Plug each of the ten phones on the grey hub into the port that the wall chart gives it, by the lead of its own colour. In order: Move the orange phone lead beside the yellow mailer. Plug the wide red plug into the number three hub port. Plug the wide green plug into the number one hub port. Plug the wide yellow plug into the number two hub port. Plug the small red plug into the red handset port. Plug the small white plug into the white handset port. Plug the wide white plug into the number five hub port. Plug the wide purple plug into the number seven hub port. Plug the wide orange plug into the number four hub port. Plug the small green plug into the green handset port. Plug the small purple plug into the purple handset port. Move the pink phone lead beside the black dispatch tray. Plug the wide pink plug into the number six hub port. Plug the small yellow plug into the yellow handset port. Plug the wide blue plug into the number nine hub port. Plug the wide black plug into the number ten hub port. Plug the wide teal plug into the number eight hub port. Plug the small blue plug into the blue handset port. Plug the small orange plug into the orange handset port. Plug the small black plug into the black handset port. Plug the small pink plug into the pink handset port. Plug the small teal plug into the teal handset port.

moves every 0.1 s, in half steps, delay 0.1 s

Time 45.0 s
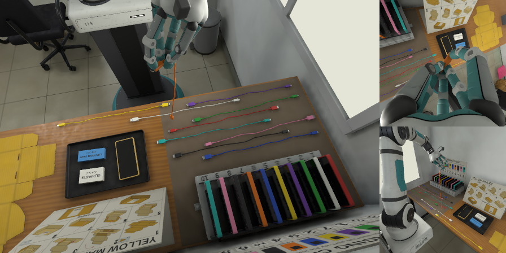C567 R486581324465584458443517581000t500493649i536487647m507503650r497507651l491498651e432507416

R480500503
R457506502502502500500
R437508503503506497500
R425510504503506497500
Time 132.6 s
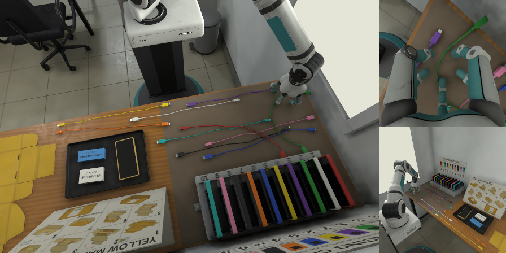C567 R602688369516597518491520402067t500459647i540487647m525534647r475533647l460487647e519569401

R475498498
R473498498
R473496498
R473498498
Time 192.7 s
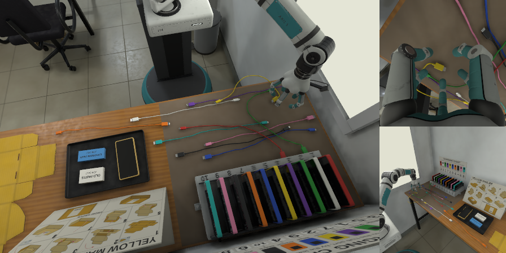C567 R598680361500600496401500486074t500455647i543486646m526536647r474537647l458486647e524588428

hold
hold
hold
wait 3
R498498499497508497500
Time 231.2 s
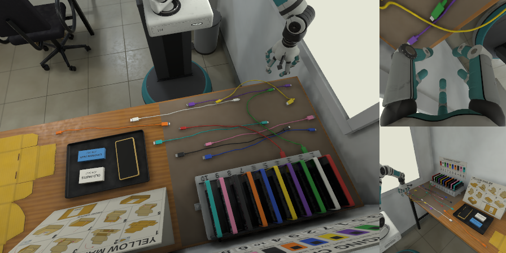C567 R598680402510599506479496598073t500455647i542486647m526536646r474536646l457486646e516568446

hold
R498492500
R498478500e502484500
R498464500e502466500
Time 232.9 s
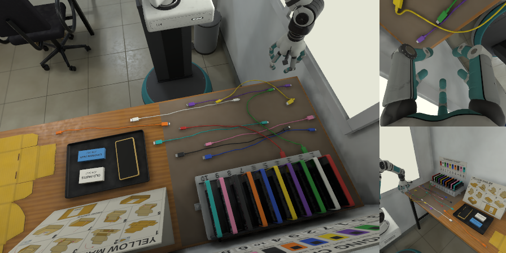C567 R598670398510599506479496598073t500455647i542486647m526536646r474536646l457486646e516558441

B546494500
B548494500
B547493501
B544494501
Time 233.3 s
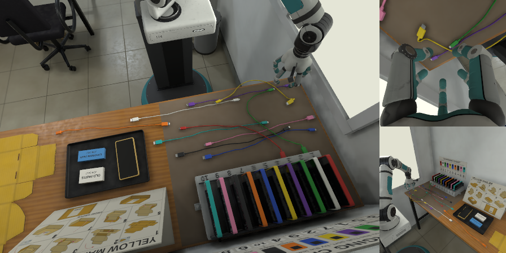C567 R600670377510599506479496598073t500455647i542486647m526536646r474536646l457486646e518558422

B538495500
B530496500
B519497500
B508499500
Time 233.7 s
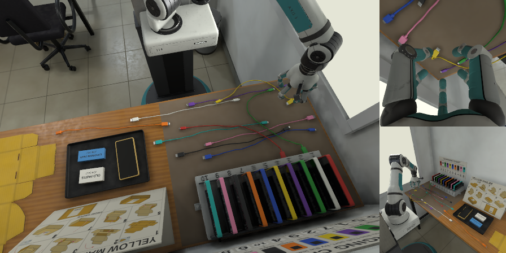C567 R601670361510599506479496598073t500455647i542486647m526536646r474536646l457486646e519558405

hold
hold
hold
hold
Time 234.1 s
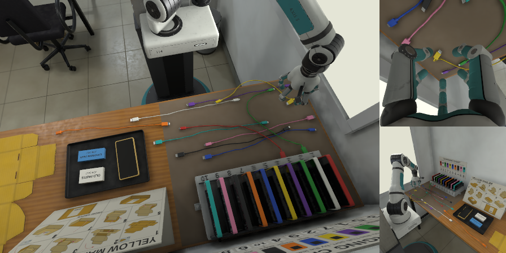C567 R601670359510599506479496598073t500455647i542486647m526536646r474536646l457486646e519558403

hold
hold
hold
R514512507
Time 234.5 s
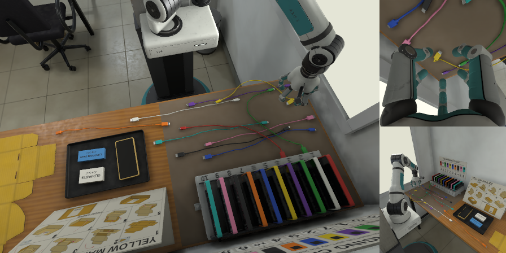C567 R601670359510599506479496598073t500455647i542486647m526536646r474536646l457486646e519558403

R531528511
R540538513
R540538511
R529528509
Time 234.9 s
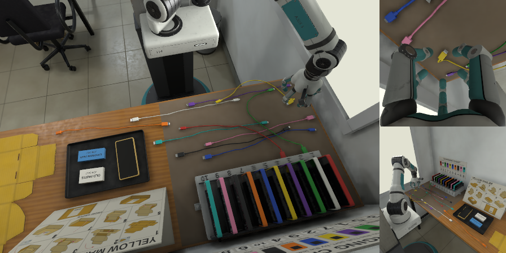C567 R608677361510599506479496598073t500455647i542486647m526536646r474536646l457486646e524563402

R516514506
hold
R499498502500500498500
hold
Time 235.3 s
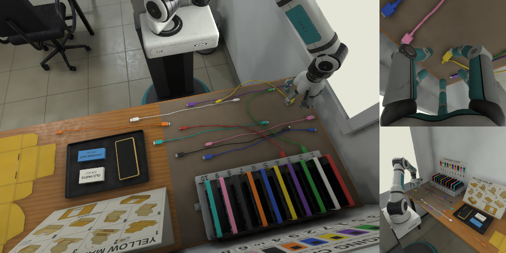C567 R612680362510599506479496598073t500455647i542486647m526536646r474536646l457486646e528567402

hold
hold
R504510509500498500500
R509522518500496500500
R509524518500496500500
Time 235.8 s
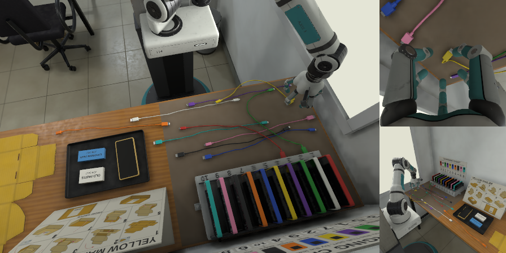C567 R613682363510599506478496597073t500455647i542486647m526536646r474536646l457486646e530568402

R503518514500496498500
R500518508
R497520505
R497520503
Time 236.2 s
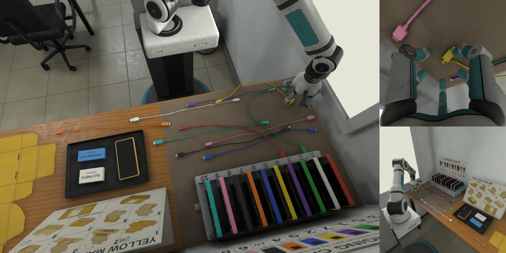C567 R614687365511599506476496597073t500455647i542486647m526536646r474536646l457486646e531570402

R497516503
hold
R499510502
hold
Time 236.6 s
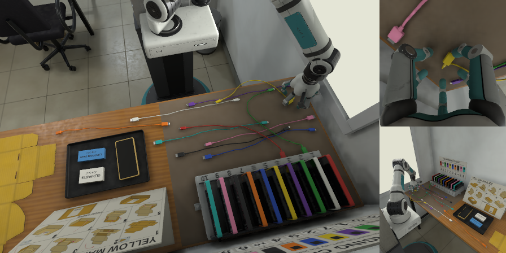C567 R614688365510599506476497597073t500455647i541487645m526536646r474536646l457486646e532570402

Ri502499502
Rt500502500i501499502m499499500r500499500l501500500
R499510504502500500500t500505500i497500502m497496500r503496500l505501500
R499514504500500500500t500509500i494501502m495493500r505493500l508502500
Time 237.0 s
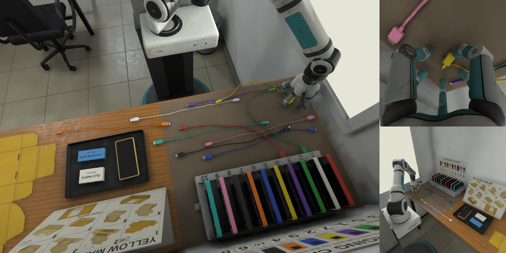C567 R614689365510599505476497597072t500456647i541487645m526536646r474536646l457486646e532571402

R499514506500498500500t500511500i491502502m494491500r506491500l510503500
Rt500511500i491502501m493490500r507491500l511504500
R499514506502498500500t500511500i490503501m493490500r507491500l511504500
R499516506502498500500t500511500i489503501m493490500r507491500l511504500
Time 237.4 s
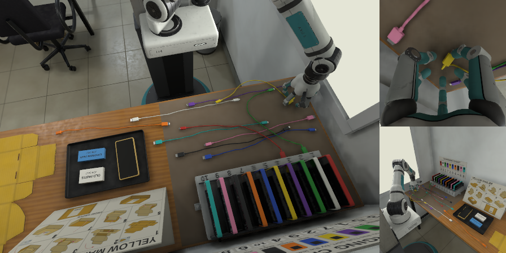C567 R613689365507600504475498597048t500469647i539488646m519526647r481527646l468490647e533571402

R502514508502498500500t500512500m493490500r507490500l511504500
R502516508t500512500i488503500m493490500r507490500l511504500
R502516508501498498500i487503500m493491500r507490500l512504500
R502518508501498498500t500505500m496495500r503495500l506501500
